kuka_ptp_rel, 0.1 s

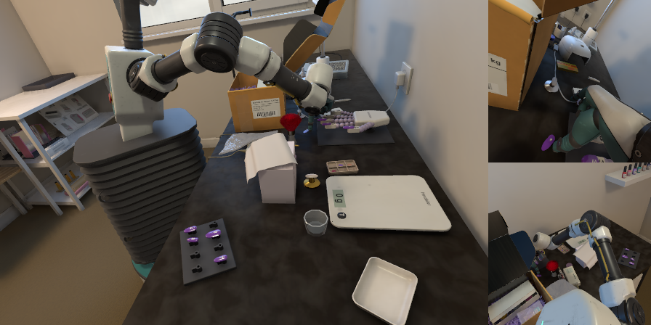R joints -28 121 87 4 36 93, 560 -380 772, -3 13 -99, 78 62 6, 63, tips 15 -6 124, 15 100 126, 6 44 74, -10 40 66, -21 39 60. Torso joints 137. Base. Camera -5 -1057 1195, 31 78 -55, 87 -46 -16

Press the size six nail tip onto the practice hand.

PTP_REL {A1 0.11, A2 -0.08, A3 0.28, A4 -0.07, A5 -0.32, A6 0.19}
GRIP(62.2)
